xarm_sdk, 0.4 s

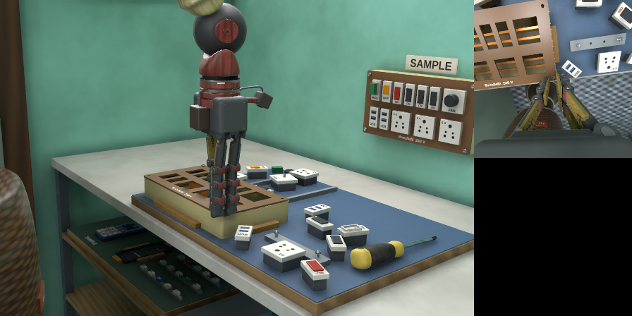R 488 22 83, 1 0 -100, 31 -95 0, 15. Camera 304 -818 380, 24 94 -25, 97 -24 2
arm.set_servo_cartesian([487.8, 21.7, 83.4, 179.9, -0.6, 18.0])
arm.set_gripper_position(94)

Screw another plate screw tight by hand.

arm.set_servo_cartesian([491.7, 18.1, 84.9, 179.5, -0.3, 61.5])
